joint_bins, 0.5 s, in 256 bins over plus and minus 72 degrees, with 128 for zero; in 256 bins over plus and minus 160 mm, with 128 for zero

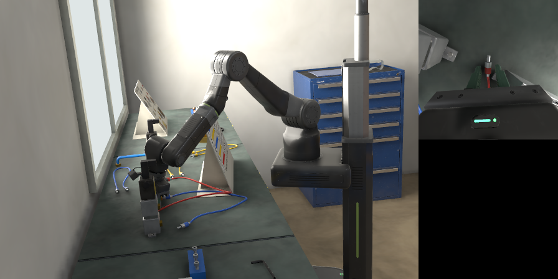R joints -57 63 62 -16 48 10, 514 502 22, 25 -1 -97, 81 -54 21, 30. Torso joints 504. Base. Camera -164 1883 678, 30 -92 -27, -95 -29 -8

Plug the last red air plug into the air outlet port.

128 129 128 128 128 128 0 128 128 128 128
